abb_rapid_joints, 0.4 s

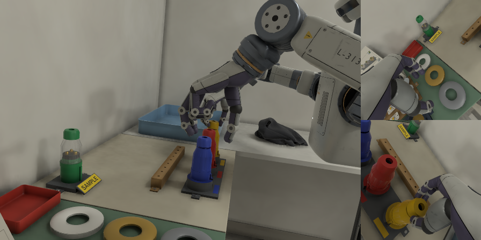R joints 100 59 -94 135 67 -66 55, 448 -144 936, 0 0 -100, 90 44 0, 35, tips 15 21 124, 25 70 126, 7 71 125, -10 43 56, -22 42 50. L joints 112 95 -85 124 94 -78 16, 416 385 1033, 0 0 -100, -97 26 0, 56, tips 15 -11 125, 24 -83 126, 6 -83 126, -10 -40 67, -21 -39 60. Torso joints 599. Camera 374 938 1171, 17 -96 -21, -98 -20 9
T_ROB_R: MoveAbsJ [99.7,59.4,-94.0,134.5,66.9,-66.4,55.3], vmax, fine, tool0;
T_ROB_R: g_MoveTo 34.8;
T_ROB_R: Set_thumb [14.7,20.9,124.1];
T_ROB_R: Set_index [24.5,69.8,125.7];
T_ROB_R: Set_middle [6.8,71.5,125.1];
T_ROB_R: Set_ring [-9.7,43.1,55.7];
T_ROB_R: Set_little [-22.1,41.9,50.5];
T_ROB_L: MoveAbsJ [112.4,94.9,-85.4,123.9,94.1,-77.7,15.8], vmax, fine, tool0;
T_ROB_L: g_MoveTo 56.3;
T_ROB_L: Set_thumb [14.9,-11.4,124.5];
T_ROB_L: Set_index [23.9,-82.8,125.8];
T_ROB_L: Set_middle [6.0,-82.5,125.6];
T_ROB_L: Set_ring [-9.9,-40.0,66.6];
T_ROB_L: Set_little [-20.9,-38.9,59.7];
Set_torso [599.3];

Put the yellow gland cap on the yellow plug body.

T_ROB_R: MoveAbsJ [100.4,43.1,-94.6,134.1,62.2,-99.4,108.6], vmax, fine, tool0;
T_ROB_R: g_MoveTo 19.8;
T_ROB_R: Set_thumb [19.7,39.9,120.1];
T_ROB_R: Set_index [22.8,60.4,123.4];
T_ROB_R: Set_middle [6.4,62.2,122.3];
T_ROB_R: Set_ring [-9.8,43.3,55.7];
T_ROB_R: Set_little [-21.8,41.9,50.4];
T_ROB_L: MoveAbsJ [112.6,93.8,-85.0,124.8,93.1,-78.4,18.9], vmax, fine, tool0;
T_ROB_L: g_MoveTo 56.7;
T_ROB_L: Set_thumb [15.0,-10.8,124.4];
T_ROB_L: Set_index [23.6,-82.9,125.7];
T_ROB_L: Set_middle [6.0,-82.7,125.6];
T_ROB_L: Set_ring [-10.8,-40.1,66.1];
T_ROB_L: Set_little [-21.3,-39.4,59.5];
Set_torso [601.1];
